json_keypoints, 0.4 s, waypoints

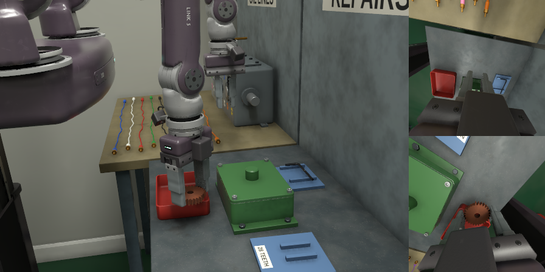R 275 -45 75, 0 0 -100, -73 -69 0, 59. L 395 223 172, 0 0 -100, 100 1 0, 22. Base. Camera 239 -709 428, 10 93 -34, 99 -12 -6
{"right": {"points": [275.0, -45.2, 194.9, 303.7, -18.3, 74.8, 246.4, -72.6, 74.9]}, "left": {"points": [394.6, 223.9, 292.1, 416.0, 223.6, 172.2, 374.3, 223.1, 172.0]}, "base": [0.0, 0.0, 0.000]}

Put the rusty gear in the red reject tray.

{"right": {"points": [259.7, 4.3, 194.8, 270.6, 36.4, 74.7, 248.3, -28.7, 74.9]}, "left": {"points": [394.8, 223.9, 291.8, 416.3, 223.6, 171.9, 374.6, 223.1, 171.7]}, "base": [-0.2, 0.0, 0.000]}
